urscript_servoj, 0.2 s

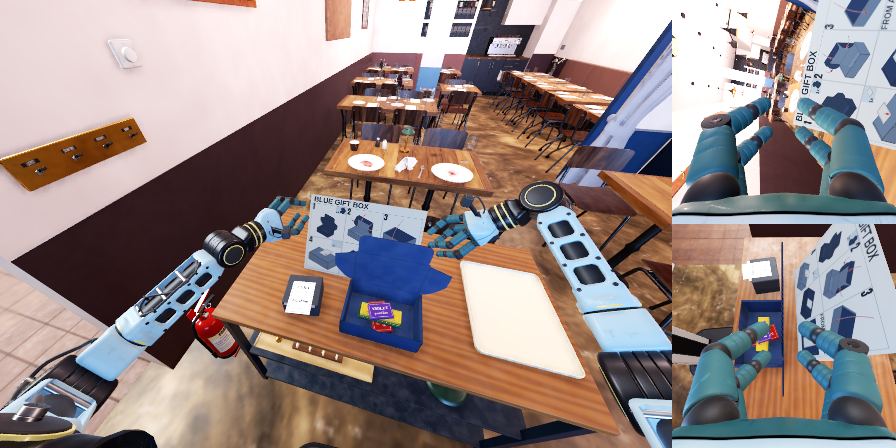R joints 53 33 -31 71 89 -91 26, 582 -171 321, 6 70 -71, 100 -9 0, 30, tips 19 -23 131, 19 23 131, -19 23 131, -19 -23 131. L joints 12 45 -17 110 52 -21 11, 612 207 349, 88 -46 -13, -24 -17 -96, 26, tips 19 21 131, 19 -21 131, -19 -21 131, -19 21 131. Torso joints 812. Base. Camera 137 15 740, 74 13 -66, 18 -98 0
servoj([0.9289, 0.5807, -0.5340, 1.2327, 1.5491, -1.5886, 0.4519]) # right
rq_move(187) # right
set_thumb([0.019, -0.023, 0.131]) # right
set_index([0.019, 0.023, 0.131]) # right
set_middle([-0.019, 0.023, 0.131]) # right
set_ring([-0.019, -0.023, 0.131]) # right
servoj([0.2013, 0.7828, -0.2946, 1.9134, 0.9113, -0.3581, 0.1851]) # left
rq_move(196) # left
set_thumb([0.019, 0.021, 0.131]) # left
set_index([0.019, -0.021, 0.131]) # left
set_middle([-0.019, -0.021, 0.131]) # left
set_ring([-0.019, 0.021, 0.131]) # left
set_torso([0.812])
set_base([0.000, 0.000, 0.0000])

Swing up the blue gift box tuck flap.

servoj([0.9272, 0.5806, -0.5339, 1.2320, 1.5496, -1.5879, 0.4499]) # right
rq_move(186) # right
set_index([0.019, 0.023, 0.132]) # right
servoj([0.3605, 0.8102, -0.4117, 1.7986, 1.2078, -0.7873, 0.4117]) # left
rq_move(197) # left
set_thumb([0.019, 0.020, 0.131]) # left
set_torso([0.813])
set_base([0.000, 0.000, -0.0001])
